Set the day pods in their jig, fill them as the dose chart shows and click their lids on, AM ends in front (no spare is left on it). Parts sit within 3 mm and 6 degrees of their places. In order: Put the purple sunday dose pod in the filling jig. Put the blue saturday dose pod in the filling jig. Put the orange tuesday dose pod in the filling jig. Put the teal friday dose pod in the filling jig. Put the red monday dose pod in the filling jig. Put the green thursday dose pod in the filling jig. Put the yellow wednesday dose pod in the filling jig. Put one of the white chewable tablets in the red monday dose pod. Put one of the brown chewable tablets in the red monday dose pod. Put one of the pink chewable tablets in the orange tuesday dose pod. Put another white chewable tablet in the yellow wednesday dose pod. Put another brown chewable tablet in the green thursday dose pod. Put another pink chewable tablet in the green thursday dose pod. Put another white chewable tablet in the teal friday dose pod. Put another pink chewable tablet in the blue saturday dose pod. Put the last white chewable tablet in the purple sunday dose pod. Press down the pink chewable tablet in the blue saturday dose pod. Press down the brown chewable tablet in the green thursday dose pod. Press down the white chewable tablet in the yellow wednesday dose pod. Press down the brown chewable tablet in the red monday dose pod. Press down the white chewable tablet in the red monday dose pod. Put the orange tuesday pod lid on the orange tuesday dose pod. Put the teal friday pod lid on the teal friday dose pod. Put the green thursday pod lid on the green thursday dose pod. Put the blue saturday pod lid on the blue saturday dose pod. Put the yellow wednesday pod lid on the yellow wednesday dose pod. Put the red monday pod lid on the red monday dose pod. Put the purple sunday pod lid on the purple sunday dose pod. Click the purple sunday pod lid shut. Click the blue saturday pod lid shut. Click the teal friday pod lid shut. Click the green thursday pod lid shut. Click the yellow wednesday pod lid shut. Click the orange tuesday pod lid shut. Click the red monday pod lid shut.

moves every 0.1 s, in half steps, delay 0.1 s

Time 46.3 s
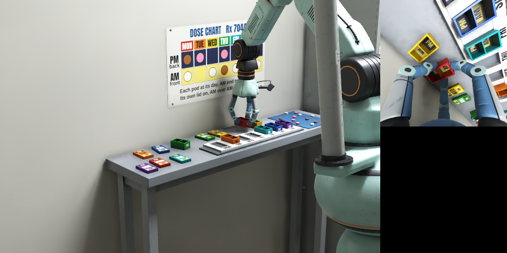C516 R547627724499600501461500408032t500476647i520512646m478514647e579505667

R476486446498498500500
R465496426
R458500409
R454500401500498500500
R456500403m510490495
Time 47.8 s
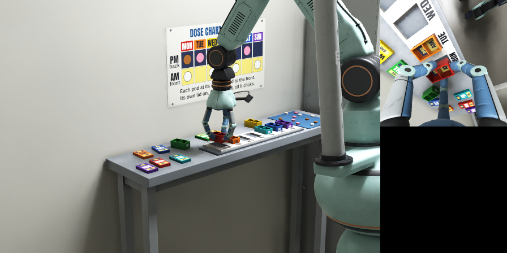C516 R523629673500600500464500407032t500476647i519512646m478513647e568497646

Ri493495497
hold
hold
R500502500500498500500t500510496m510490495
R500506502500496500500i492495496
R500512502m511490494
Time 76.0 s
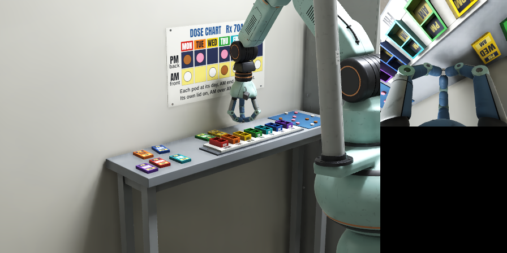C516 R540631718500600500417500555008t500487632i510506632m490506632e574507666

R417500428500536502500
R417500428498536502500
R423500429498534502500
R431500427500532502500
R457500425500526500500
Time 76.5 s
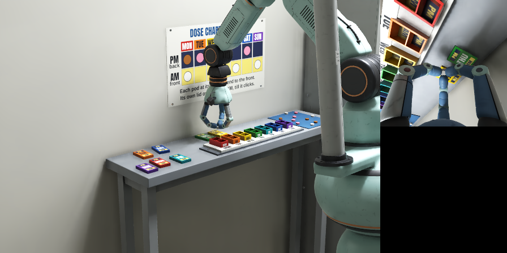C516 R518631699500600500439500579008t500487632i510506632m490506632e564507657

R483500423498520500500
R513500423498514502500
R535498430t500506496i495495496m506495496
R540498441
R537500452
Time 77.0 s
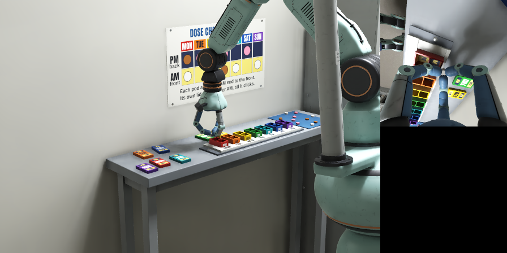C516 R519631679500600500450500587008t500487632i510506632m490506632e566500648

R526506470
R515508483
R507510492
R502510498
R500508500
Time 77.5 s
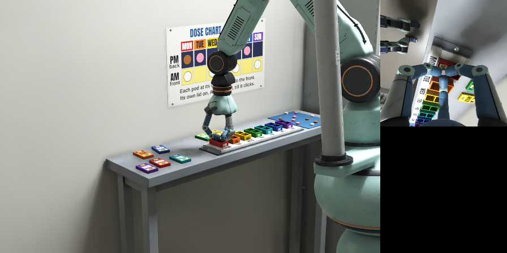C516 R524633672500600500450500587008t500487632i511506632m490506633e566499647

R500502502500502500500
hold
hold
hold
R498500498
R496498498t500504496i496497497m504496496
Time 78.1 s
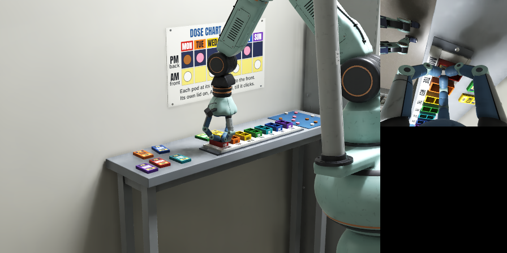C516 R524633673500600500451500587008t500487632i511506632m490506633e566499647

Rt500502499i499499499m501498499
Rt500499500i501501500m499501500
Rt500497500i503502500m497502500
Rt500494500i505503500m495503500
Rt500494500i506503500m494504500
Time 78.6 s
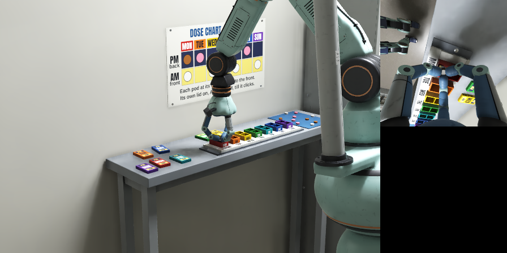C516 R523633672500600500451500587012t500486632i512507632m489507632e566499647

hold
hold
R502498500
R508490505
R517482513
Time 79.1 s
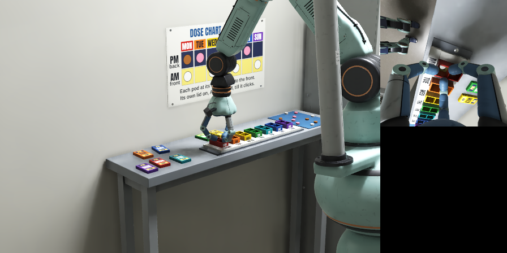C516 R524633672500600500451500587023t500481632i517509632m483510633e567499647

R536484528
R553492544
R570498557
R582500566
R586500570
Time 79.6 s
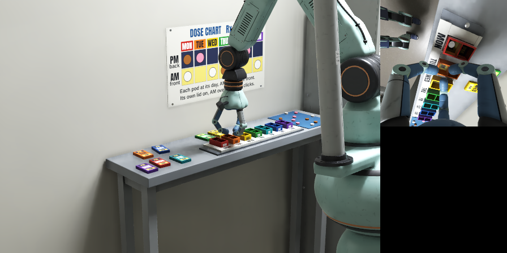C516 R538630683499600500451500587023t500481632i517509632m483510633e576496651

R588500570
R588500570
R586500568
R588502570
R588502568502500496500
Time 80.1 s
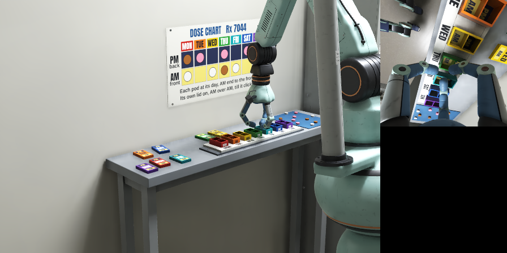C516 R561630702499600499451500587023t500481632i517509632m483510633e586496659

R590500570
R588500570
R588500570
R588500570
R588500570
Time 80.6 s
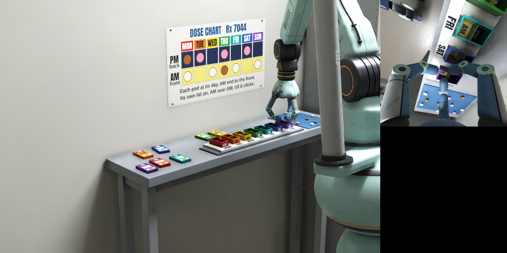C516 R585630720500600500451500587023t500481632i517509632m483510633e596500669

R586500568
R586500568
R582502566
R567506553
R550508539
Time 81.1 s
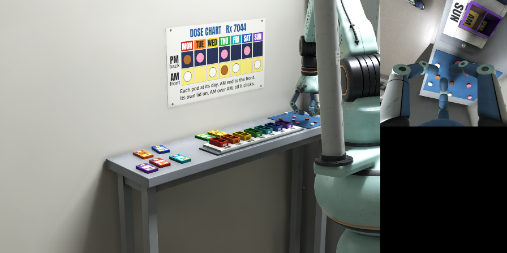C516 R608630738499600500451500587023t500481632i517509632m483510633e607507678

R529514522
R511518509
R504510504
hold
hold
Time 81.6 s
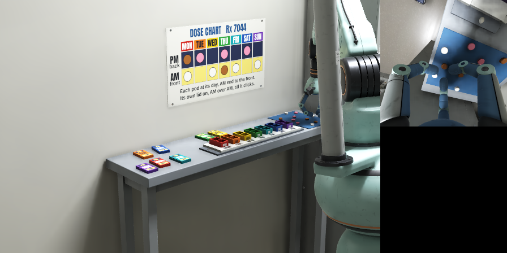C516 R614633743500600500451500587023t500481632i517509632m483510633e609510681

hold
R498516500
R498528502
R500530502
R500524500
R500514498
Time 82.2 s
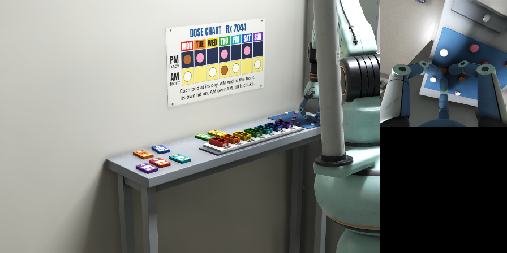C516 R614638743500600500451500587023t500481632i517509632m483510633e609513684

R500504500
hold
Rt500505500i496498500m504497500
hold
Rt500505500i496498500m504497500
Rt500504500i496498500m504497500
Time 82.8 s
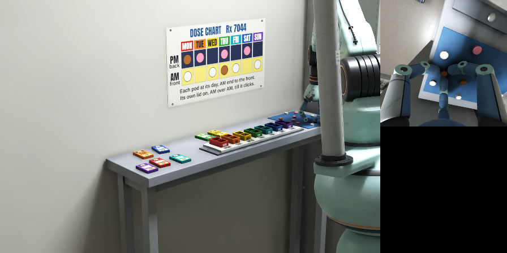C516 R614640743500600500451500587016t500485632i514508633m486508633e609513684

Rt500503500i496498500m504498500
Rt500504500i496498500m505498500
Rt500499500i499500499m501500499
Rt500501498i497498497m504498497
Rt500502498i495497496m505497496
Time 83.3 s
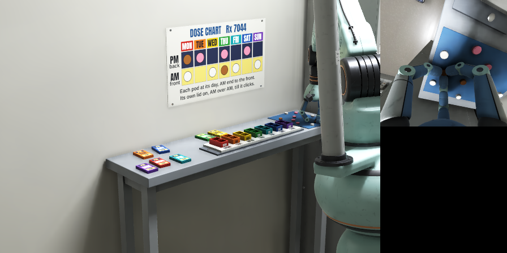C516 R614639743500600500451500587010t500487633i512507633m489506633e609513684

Rt500503498
Ri496498498m504498498
hold
Rt500504498i495497497m505497497
R500500500i494497497
R500494500t500505497i494496496m506496496
R500484500
R496470502
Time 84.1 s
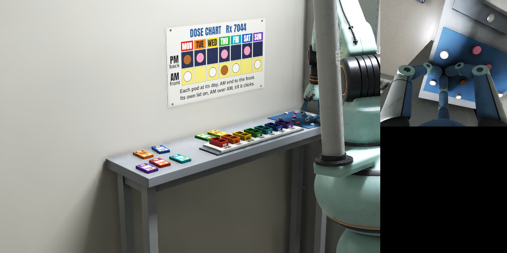C516 R614638743500600500451500587008t500488632i511506632m490506632e609512683

R492462501
R476466504
R457478507
R437490508498500500500
R421498509
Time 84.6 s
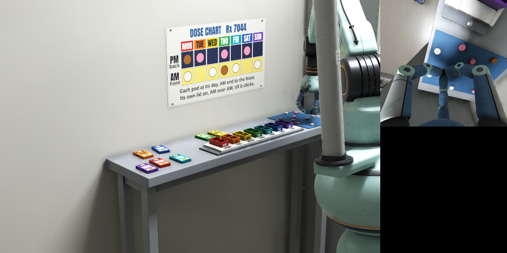C516 R607631744500600500451500587008t500488632i511506632m490506632e605509681

R405500506
R398500499
R398500493
R401502485
R409500476
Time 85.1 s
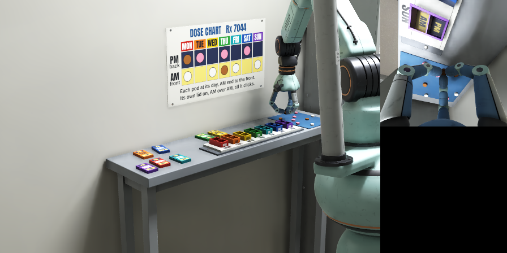C516 R581631744501600500451501587008t500488632i511506632m490506632e592512680

R418500464
R429500455
R433500449
R433500445
R433500445500500502500
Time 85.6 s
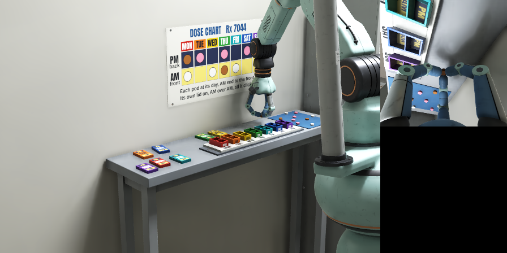C516 R560631733501600500451500587008t500488632i511506632m490506632e583509674

R433500445
R435500446
R435498446
R435500446
R433500445
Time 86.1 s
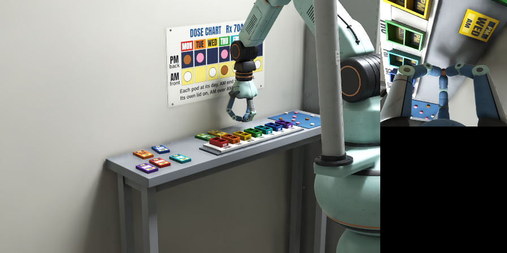C516 R542631719500600500451500587008t500488632i511506632m490506632e575507666

R433500445
R433500445
R434500443
R434500443
R438500444
